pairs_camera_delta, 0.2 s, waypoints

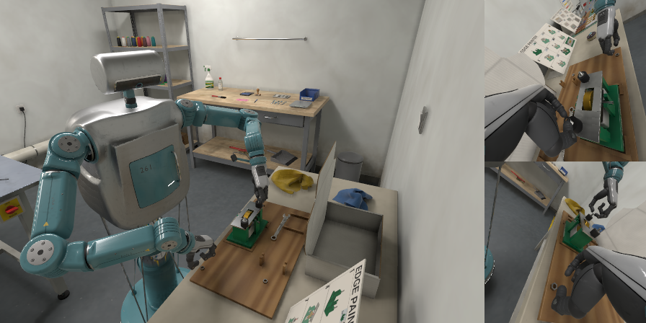R -128 328 869, 2 89 45, 73 -32 60, 13, tips 17 27 106, 17 66 108, 6 44 74. L 67 149 1030, 2 89 45, -30 -43 85, 4, tips 18 -33 107, 18 -59 108, 7 -45 65. Base. Camera 721, -2 -89 -45

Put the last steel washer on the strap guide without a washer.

R: position x=+0 y=+0 z=+0 rotation rx=+0.0 ry=+0.1 rz=+0.2 grip=-1 thumb thumb_x=+0 thumb_y=+0 thumb_z=+0 index index_x=+0 index_y=+0 index_z=+0 middle middle_x=+0 middle_y=+0 middle_z=+0 | L: position x=+0 y=+3 z=+1 rotation rx=+0.1 ry=+0.4 rz=+0.2 grip=-3 thumb thumb_x=+0 thumb_y=-2 thumb_z=-2 index index_x=+0 index_y=+4 index_z=-2 middle middle_x=+0 middle_y=+0 middle_z=+0 | base forward=+1 left=+0 turn_left=+0.0
